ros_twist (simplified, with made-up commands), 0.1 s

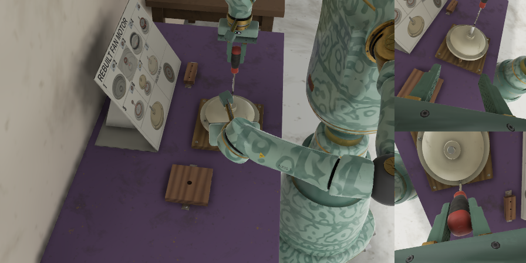R 366 -83 219, 1 0 -100, 98 -17 1, 26. L 415 242 258, 0 -76 -64, -100 0 1, 60. Base. Camera 529 1022 1090, -3 -68 -73, -100 4 0

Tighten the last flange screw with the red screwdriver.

right_twist: {linear: {x: -0.013, y: -0.003, z: -0.004}, angular: {x: 0.00, y: -0.01, z: 2.23}}
right_gripper: {position: 0.000}
left_twist: {linear: {x: 0.000, y: 0.000, z: 0.000}, angular: {x: 0.00, y: 0.00, z: 0.00}}
left_gripper: {position: 0.060}
cmd_vel: {linear: {x: 0.000, y: 0.000}, angular: {z: 0.00}}
